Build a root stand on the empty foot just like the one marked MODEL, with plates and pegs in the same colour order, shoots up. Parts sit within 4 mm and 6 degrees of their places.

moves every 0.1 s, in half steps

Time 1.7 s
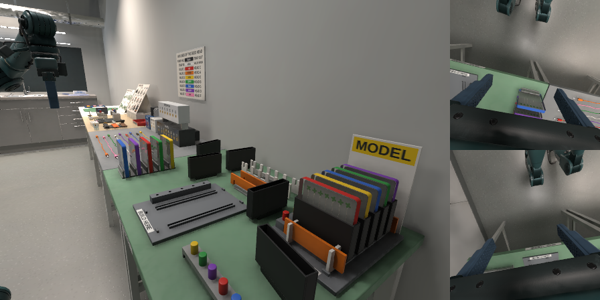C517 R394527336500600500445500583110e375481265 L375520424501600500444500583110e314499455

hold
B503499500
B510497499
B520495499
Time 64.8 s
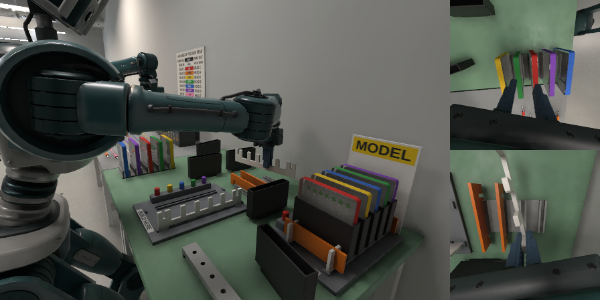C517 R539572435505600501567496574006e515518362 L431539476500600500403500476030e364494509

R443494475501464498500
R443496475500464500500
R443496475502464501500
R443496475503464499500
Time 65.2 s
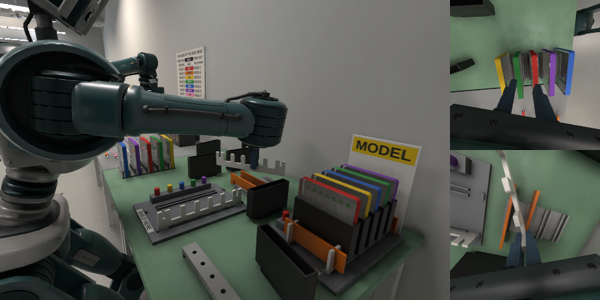C517 R526571429505600504545495589006e517518352 L431539476500600500403500476030e364494509

R444496476503464499500
R443496478501464498500
R442496477501464498500
R443496475502464501500
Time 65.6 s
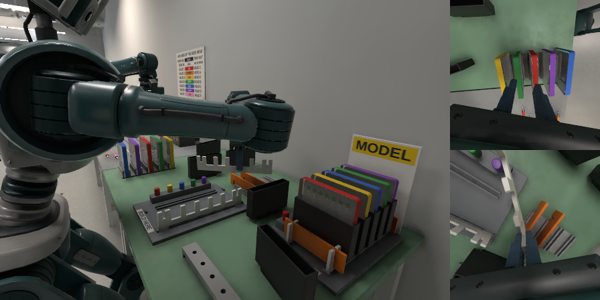C517 R513570424505600507518493598006e518519345 L431539476500600500403500476030e364494509

R443496475502464501500
R442494477503464499500
R443494478503464499500
R443494475502464501500
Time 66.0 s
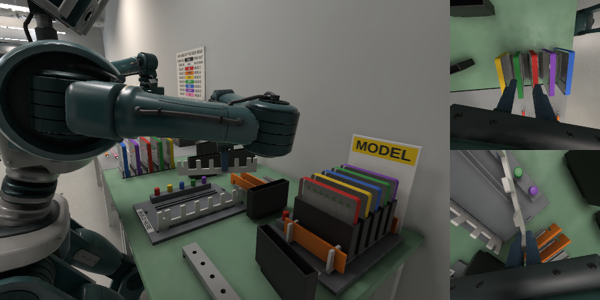C517 R500569418503599510491491599006e518519341 L431539476500600500403500476030e364494509

R443496475502464501500
R442496477502464501500
R442498477502464501500
R444506476502466501500
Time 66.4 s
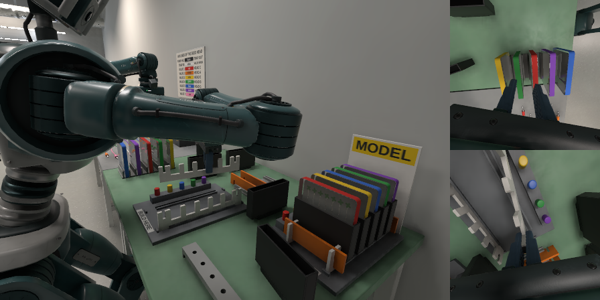C517 R487568413500599511464489593006e518519338 L431539476500600500403500476030e364494509

R448530478502468501500
R456550483502472501500
R474554489500484500500
R489548496500494500500
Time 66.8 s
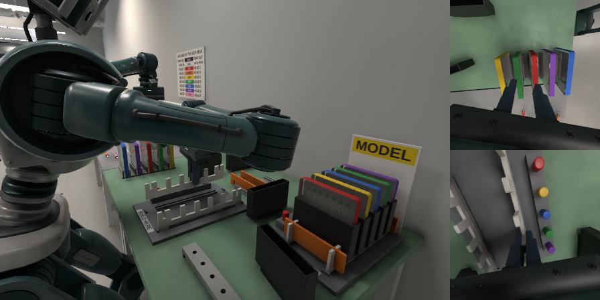C517 R478577409497599512446488584006e517524338 L431539476500600500403500476030e364494509

R497528498
R500508500
hold
hold
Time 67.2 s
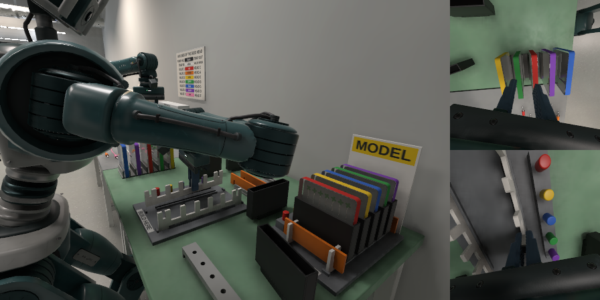C517 R478581409497599512446488583006e517526337 L431539476500600500403500476030e364494509

R502508501
R503516502500502500500
R503516502
R502510501
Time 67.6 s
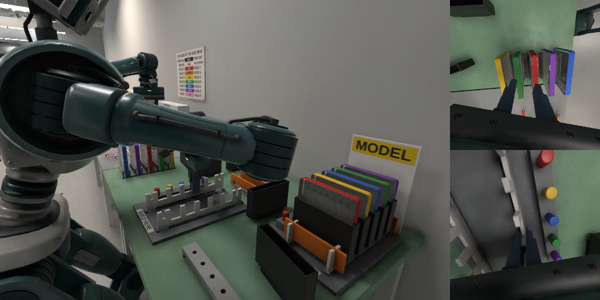C517 R478583409497599512447488584006e517528337 L431539476500600500403500476030e364494509

R501506498
R503504495
R502506497494500494500
R499506502488500488500
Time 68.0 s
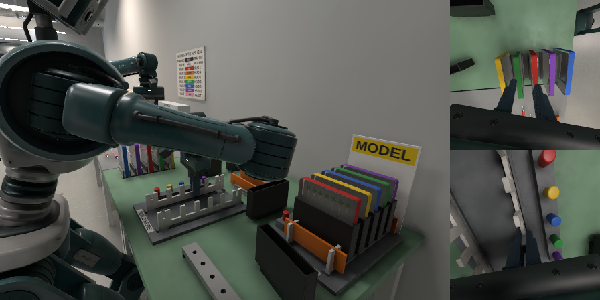C517 R479584409498600508447492584006e517528338 L431539475500600500403500476030e364494509

R496506502487498487500
R495506501489500491500
R497506501491500499500
R497508501495500504500
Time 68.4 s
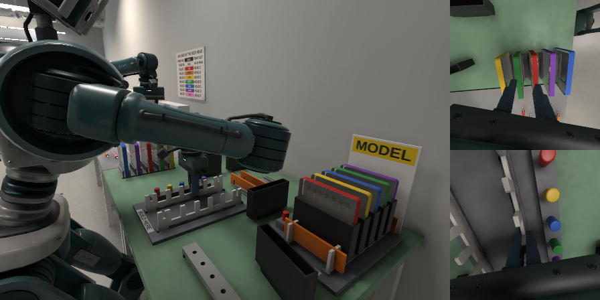C517 R478586409502600501446501584006e516528345 L431539476500600500403500476030e364494509

R497508501
R498506499498500503500
hold
R498504499
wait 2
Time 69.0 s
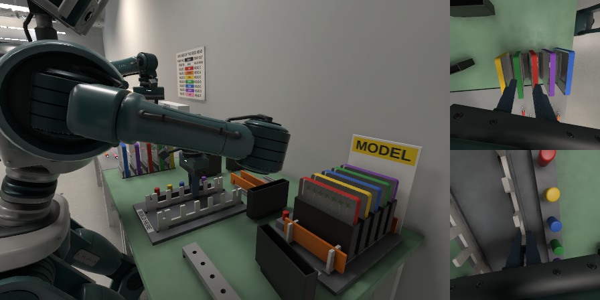C517 R478586409501600500446501584006e516528345 L431539476500600500403500476030e364494509

R497504501499500502516
hold
hold
hold
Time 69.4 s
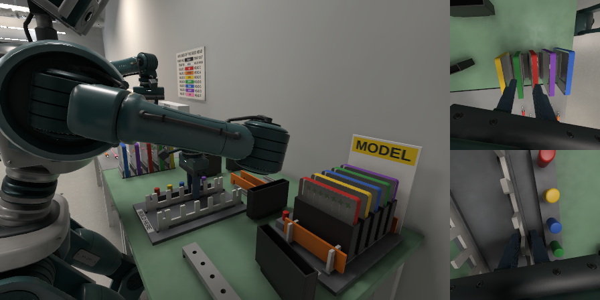C517 R478587409500600499446501584022e516528345 L431539476500600500403500476030e364494509

hold
hold
R501488498 L510502494
R501466498 L528506484500498500500
R500446500 L549512473500494500500
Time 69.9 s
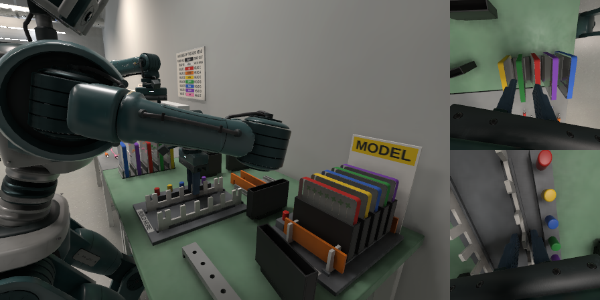C517 R478582409500600499446501584022e517527345 L435539473500600500403500475030e368493510

R500438500 L566522463500492500500
R507440484500506500500 L578530458501492498500
R520450451500514500500 L582534456499492497500e599476489
R529460424500522500500 L584534452499490497500
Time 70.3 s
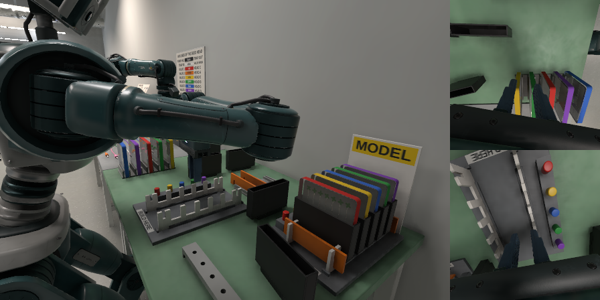C517 R481570402500600500452501588022e518520340 L452546464500600500405500469030e388487509

R533462410500526500500e497470391 L584532452501490498500
R536464405500528500508e485472384 L584534452500492500500
R536464405500528500500e474474375 L583534454499492497500
R535464402500528500500 L583534454499490497500
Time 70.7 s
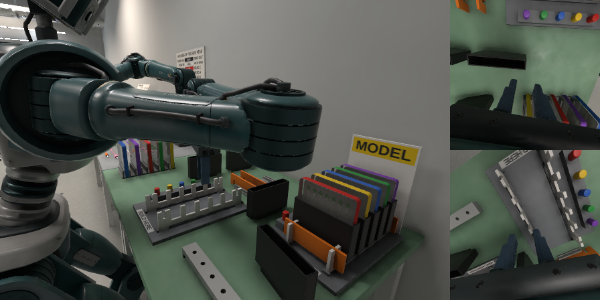C517 R488562382500600501472499596030e515514315 L470554453500600500407500463030e411486503

R534464404497528501500 L583534454499490497500
R536464405497528501500 L585534455499492497500
R537464403498528499500 L585534455499492497500
R535464402498528499500 L583534454501492498500
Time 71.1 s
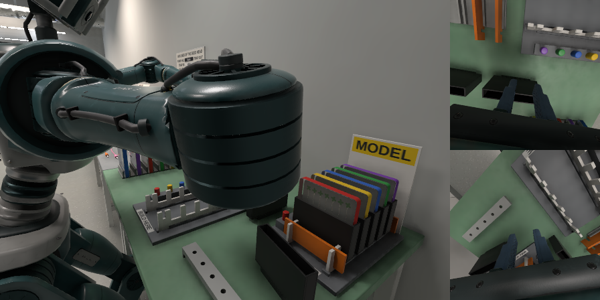C517 R496554361500600500494500600030e501510289 L488561443501600499410500457030e429491493

R534464404500528500500 L583532454501490498500
R536464405500528500500 L585534455499490497500
R536464405499528502500 L585534455499492497500
R533466406497526501500 L582534456501492498500
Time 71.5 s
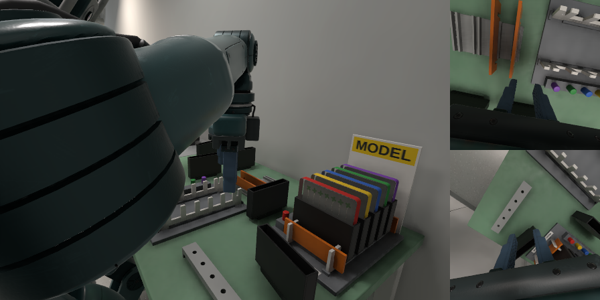C517 R503546340499600500515500599030e482508272 L506569432501600499413501450030e444498478

R532468407498526499500e432504462 L578534458501492498500
R529476420498524499500e445508474 L564532466499494497500
R521488441500518500500e463504485 L547528477499496497500
R514496464500510500500e479502492 L528520489501496498500
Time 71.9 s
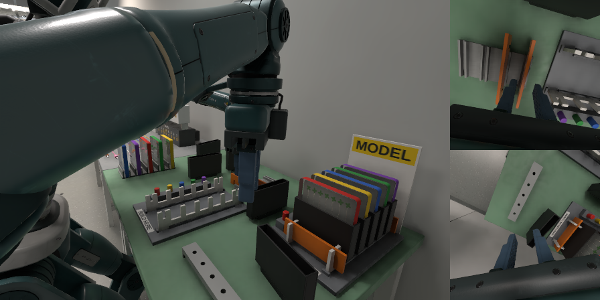C517 R509541324500600501530499595030e469509266 L518575425501600499415501447030e453505463

R506500485498504499500 L511508497
hold
hold
L502500501
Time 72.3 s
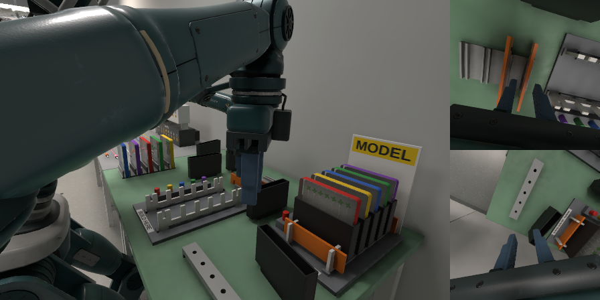C517 R509542323500600500531500595030e468510265 L519576425502600500416501446030e453506461

hold
hold
L498520499500502500500
L497542498499502502500
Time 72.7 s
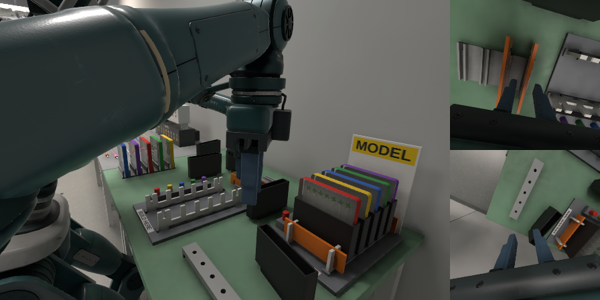C517 R509542323500600500531500595030e468510265 L519579425502600500415501447030e453507461

L498548499499502502500
L500540500500502500488
L500526500500500500500
L500514500
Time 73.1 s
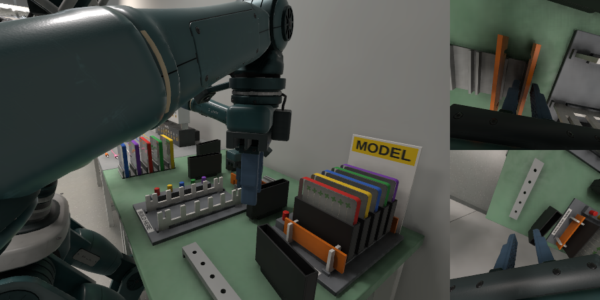C517 R509542323500600500531500595030e468510265 L519586425501600499415500447018e454512460

hold
hold
L500500500500500500482
hold
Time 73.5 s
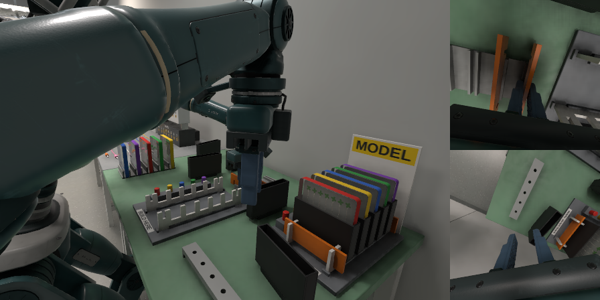C517 R509542323500600500531500595030e468510265 L519587425501600499415500447005e454513460

hold
hold
L500498500
L500484500
L500470500
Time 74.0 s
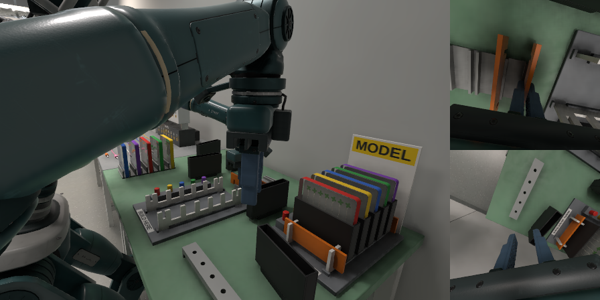C517 R509542323500600500531500595030e468510265 L519585425501600499415500447005e454512460

L500464500
L498464499
L493450496
L482438487e493456512
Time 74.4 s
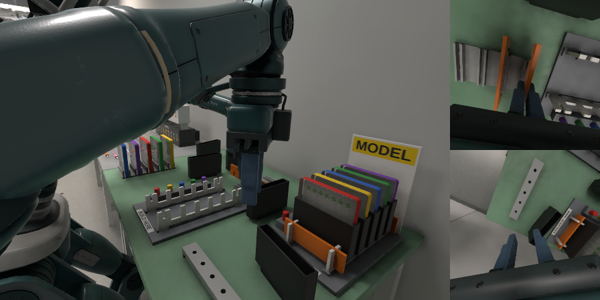C517 R509542323500600500531500595030e468510265 L518576425501600499415501447005e453507462

L457442470e490448517
L434456454
L421476441
L414494437
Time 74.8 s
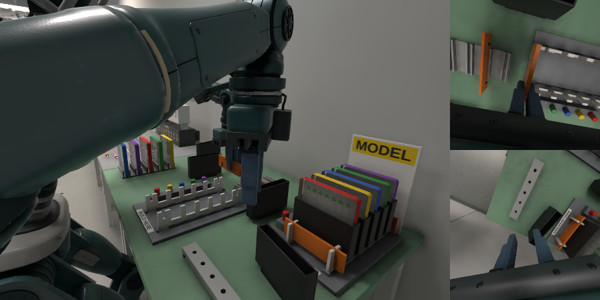C517 R509542323500600500531500595030e468509265 L506567416502600500415501447005e450496466

L412504436
L414504437
L414504437500498500500
L412506436
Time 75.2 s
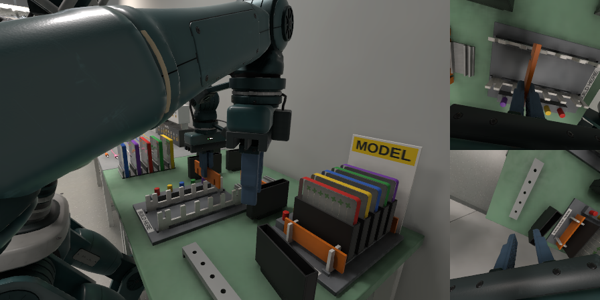C517 R509542323500600500531500595030e468510265 L486567402502600500415501447005e450492465

L414504437
L414504437e508482467
L417506439e510484459
L424508443e510488455
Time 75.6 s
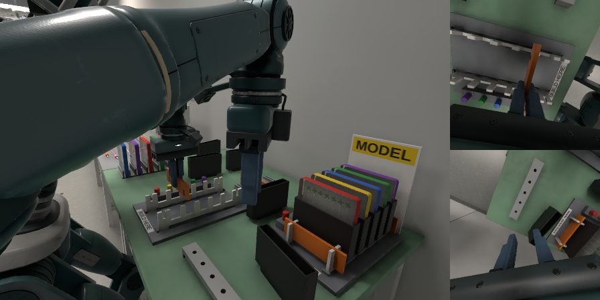C517 R509542323500600500531500595030e468509265 L467569388502600500416501446005e451489458

L441512455e510498464
L459514471
L479508485
hold
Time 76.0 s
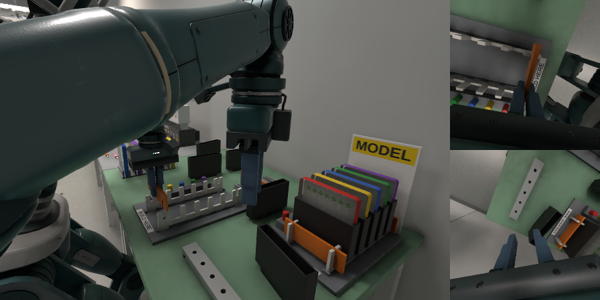C517 R509542323500600500531500595030e468510265 L458571381501600499416501446005e453489452

L500500500
hold
L502502501
L500508500
L498514499
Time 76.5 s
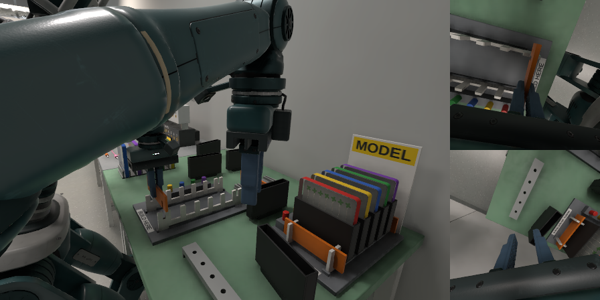C517 R509542323500600500531500595030e468510265 L458572381501600499416501446005e453489452

L499518497
L499520497
L500520500
L500520500
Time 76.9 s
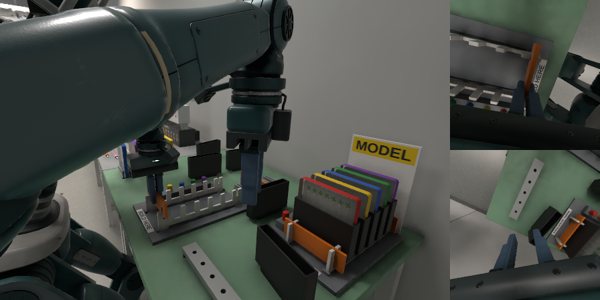C517 R509542323500600500531500595030e468510265 L458576381501600499416501447005e454491451

L500516500
L500512500
L500512500
L500510500
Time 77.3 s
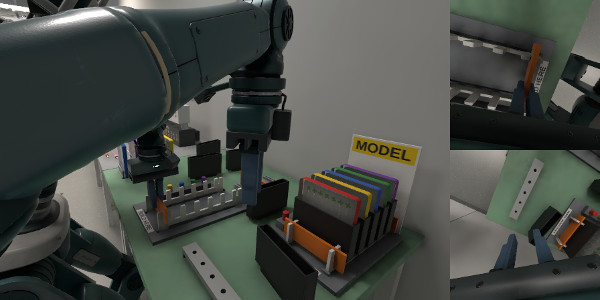C517 R509542323500600500531500595030e468510265 L458579381501600499416501447005e455493450

L500506500
hold
hold
hold
L500506500
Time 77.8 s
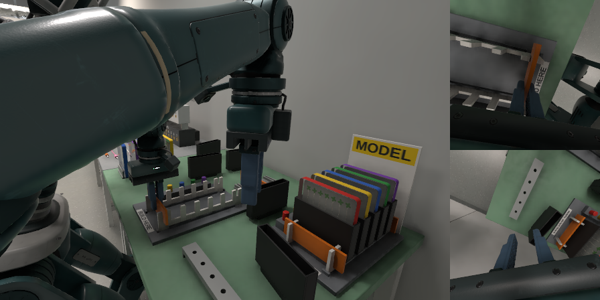C517 R509542323500600500531500595030e468510265 L458580381501600499415501447005e455493450

L500514500
L500518500
L500516500500500500517
hold
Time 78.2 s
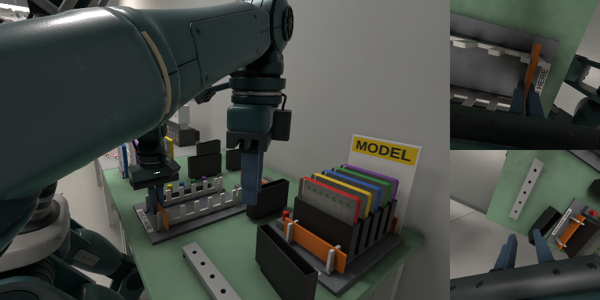C517 R509542323500600500531500595030e468510265 L458583381501600499416500447008e455495449

hold
hold
R500500504500502500500 L500498500
R505502524500506500500 L500480500
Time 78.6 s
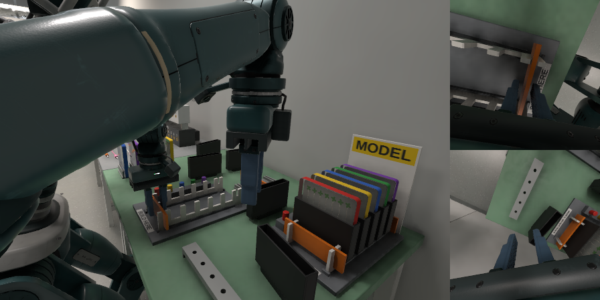C517 R509542324500600500531500595030e468510265 L458584381501600499416500447022e455495449

R509506547500508500500 L500460500
R513516573500512500500 L502450501
R516526591500516500500 L499450506500498500500
R517530601502518501500 L492456530500492500500
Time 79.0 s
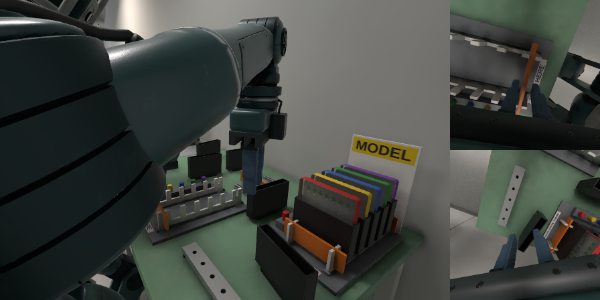C517 R512545338500600499540501592030e482509272 L457574381501600499416501446022e453490452

R519530602503518499500 L483462560500486500500
R518532604501518498500 L478464580500480500500
R516532603501518498500 L475466590500476500528
R519530602501518498500 L474468594502474501500
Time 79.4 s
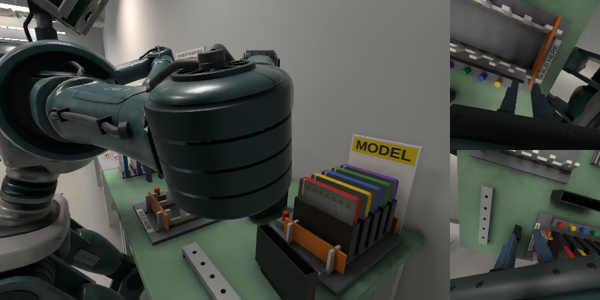C517 R516552361500600500552500585030e501511288 L453565397502600499424501435028e445484468

R519530602501520498500e560506587 L473468596501474503500e431472589
R517532601501520498500 L472468598501474503500
R517530601501518498500 L472470598502476501500
R517532601502518501500 L473470596502476501500
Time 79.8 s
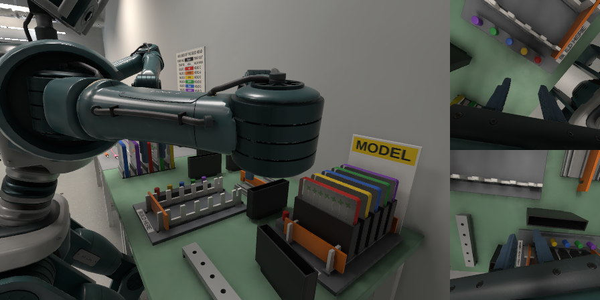C517 R519559383501600499564500577030e513513309 L447558419501600500438500421050e428479488

R519530602503518499500 L474468594499474502500
R518530599501518498500 L472468595499474502500
R517530601501518498500 L472468595502476501500e382504553
R517532601501518498500 L473468596502476501500e379510542
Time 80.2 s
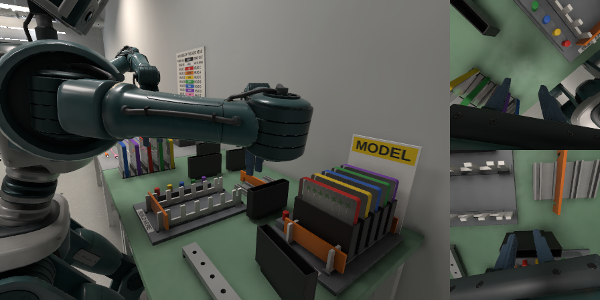C517 R523565405501600500574499567030e518516330 L442551440501600499455500411050e403480503

R518532599500518500500 L475468597501476503500e382520534
R518532595500518500500 L475468597501476503500
R515532588501516498500 L475470597502474501500
R513530568501512498500 L475472592502476501500
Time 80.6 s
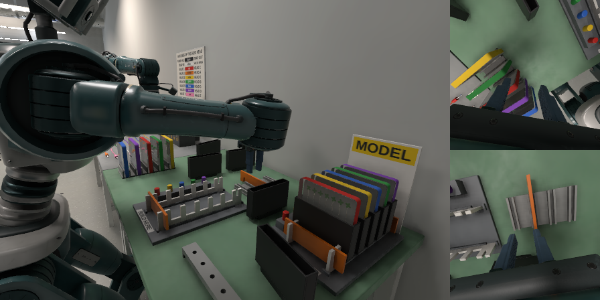C517 R527572426502600499582499557030e517519352 L436544461501600499472499404050e377486509

R510524546501508498500 L477474586502478501500
R507514520 L482484569502482501500
L486496550502486501500
R503500499 L495500527
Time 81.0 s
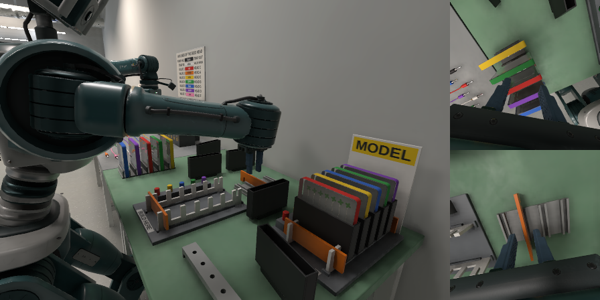C517 R528576432502600499584499554030e515520358 L432541476501600499486499401050e364493509

L499500509
hold
hold
R501522498
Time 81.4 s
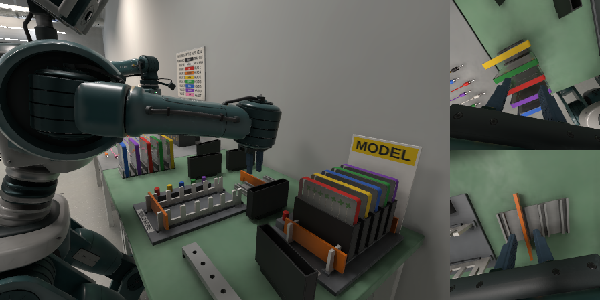C517 R528576432502600499584498554030e515520358 L432541477500600500487500401050e364493509

R501544498502500501500
R501550498
R501542498500500500489
R500530500
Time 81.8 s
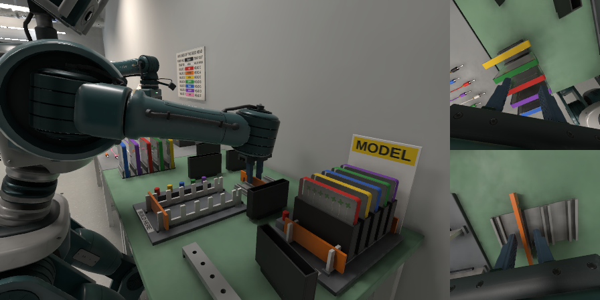C517 R528585432502600500584499554027e515525358 L432541477500600500487500401050e364493509

R500514500
hold
hold
R500500500500500500481
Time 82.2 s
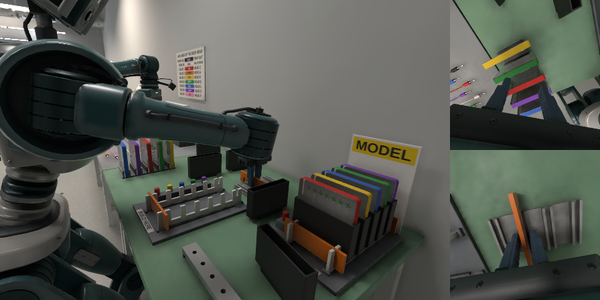C517 R528587432502600500584499554019e514526358 L432541477500600500487500401050e364493509

hold
hold
hold
R500498500
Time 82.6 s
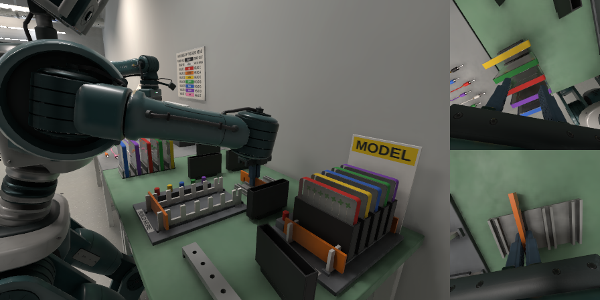C517 R528587432502600500584499554005e514526358 L432541477500600500487500401050e364493509

R500486500
R500470500
R500464500
R495464497
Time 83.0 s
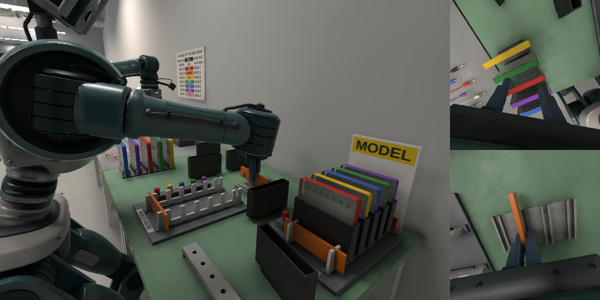C517 R528582432502600500584498554005e515523358 L432541477500600500487500401050e364493509

R479466481
R460466465
R444462450
R434460440500498500500
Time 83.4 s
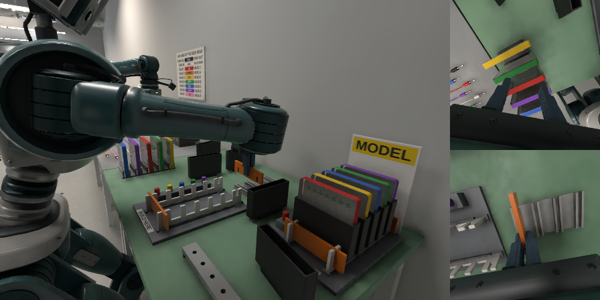C517 R520574425502600500584498554005e517521349 L432541477500600500487500401050e364493509

R428466436
R431476440
R449496456
R470514473
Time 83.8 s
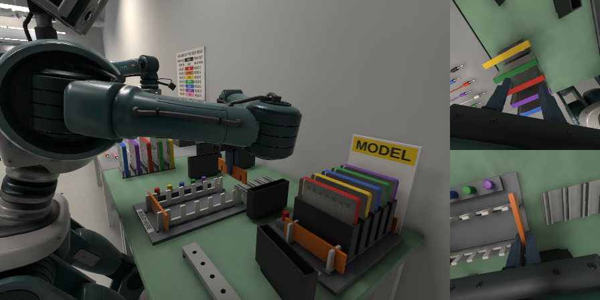C517 R506569412502600501584498555005e518519338 L432541477500600500487500401050e364493509

R485516486
hold
hold
hold
hold
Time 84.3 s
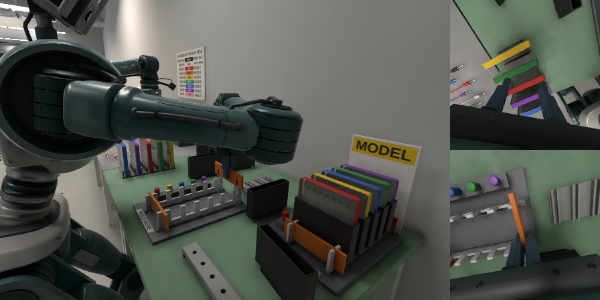C517 R504571411502600500584499555005e518520337 L432541477500600500487500401050e364493509

R497506501
R496514500
R497520501
R500520500
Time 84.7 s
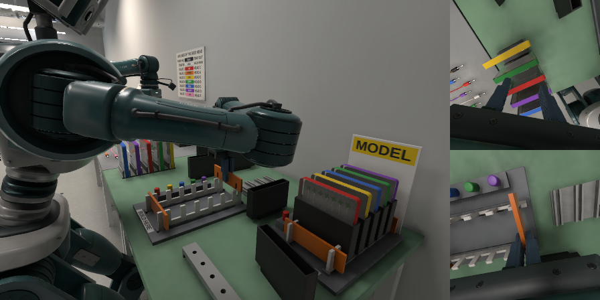C517 R504575411502600500584499555005e518522337 L432541477500600500487500401050e364493509

R500520500
R500520500
R502516501
R500512500
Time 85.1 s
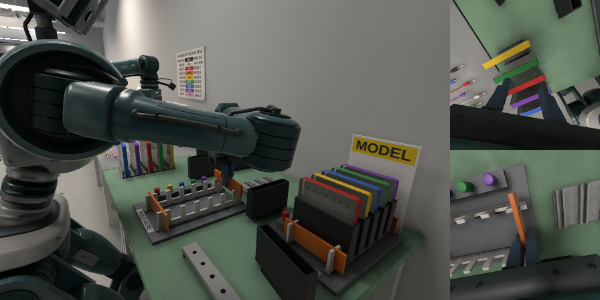C517 R504578411502600500584499555005e517524337 L432541477500600500487500401050e364493509

R500512500
R500512500
hold
hold
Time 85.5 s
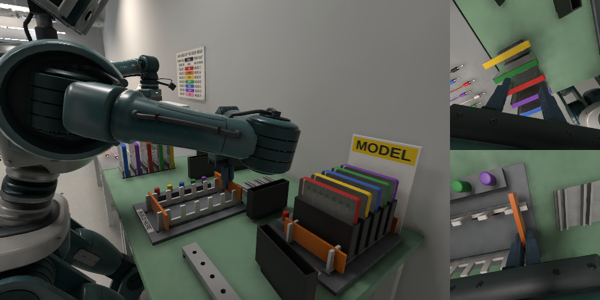C517 R504580411502600500584499555005e517525337 L432541477500600500487500401050e364493509

hold
hold
R500506500
R500514500
R500518500
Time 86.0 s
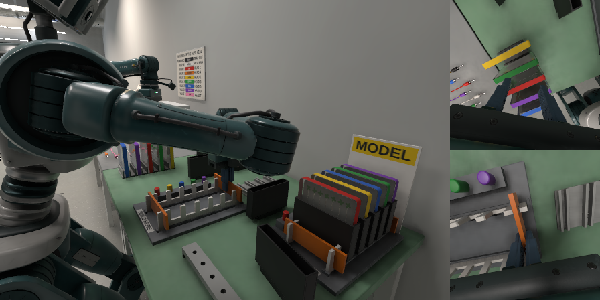C517 R504582411502600500584499555005e517525337 L432541477500600500487500401050e364493509

R500516500500500500517
hold
hold
R500500500
